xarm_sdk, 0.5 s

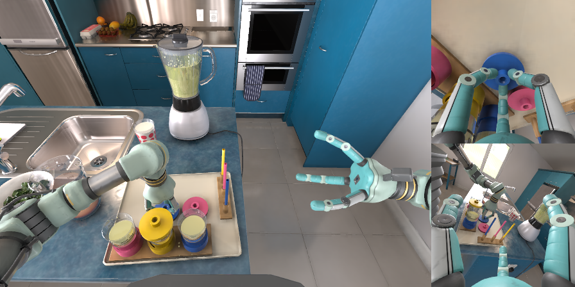R 393 -211 292, 21 98 1, 98 -21 0, 142, tips 0 -82 146, 71 41 147, -71 41 146. L 457 163 32, -1 0 -100, 100 -1 -1, 22, tips 0 19 147, 16 -9 147, -16 -10 147. Base. Head 0 43. Camera 108 -1 644, 73 0 -68, 0 -100 0
right.set_servo_cartesian([392.5, -211.0, 292.3, 8.8, -89.7, -110.7])
right.set_gripper_position(850)
right.move_thumb(0.0, -82.0, 146.5)
right.move_index(71.0, 40.8, 146.7)
right.move_middle(-70.8, 41.1, 146.4)
left.set_servo_cartesian([456.9, 163.0, 31.8, -179.7, 0.1, 89.4])
left.set_gripper_position(129)
left.move_thumb(0.0, 18.5, 147.0)
left.move_index(16.3, -9.2, 146.9)
left.move_middle(-16.5, -9.5, 146.8)
base.move(0.0, 0.0, 0.0)
head.move(0.0, 43.0)

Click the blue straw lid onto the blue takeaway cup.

right.set_servo_cartesian([392.4, -210.9, 292.3, 13.6, -89.7, -115.5])
right.move_thumb(0.0, -81.5, 146.6)
right.move_index(71.3, 41.1, 146.7)
right.move_middle(-70.6, 41.1, 146.1)
left.set_servo_cartesian([457.0, 162.3, 47.3, -179.7, 0.1, 89.4])
left.set_gripper_position(17)
left.move_thumb(0.0, -6.9, 131.4)
left.move_index(-14.2, 8.0, 123.2)
left.move_middle(13.7, 7.8, 123.9)
base.move(0.0, 0.1, 0.0)
